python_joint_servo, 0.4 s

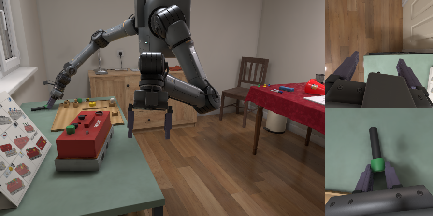R joints 71 52 -120 58 -11 8 -82, 621 -493 20, 54 11 -84, 21 -98 0, 30. L joints -25 18 41 134 46 -108 9, 221 595 227, 16 41 -90, 98 -19 9, 94. Torso joints 576. Base. Camera 380 1214 511, -29 -91 -31, -95 30 1
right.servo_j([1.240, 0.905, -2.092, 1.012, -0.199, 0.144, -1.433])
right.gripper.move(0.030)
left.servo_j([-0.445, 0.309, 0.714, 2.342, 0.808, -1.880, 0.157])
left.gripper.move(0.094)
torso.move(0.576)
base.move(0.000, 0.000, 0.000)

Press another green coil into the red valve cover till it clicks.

right.servo_j([1.374, 0.962, -2.139, 1.160, -0.299, 0.082, -1.394])
right.gripper.move(0.000)
left.servo_j([-0.444, 0.308, 0.714, 2.340, 0.809, -1.877, 0.155])
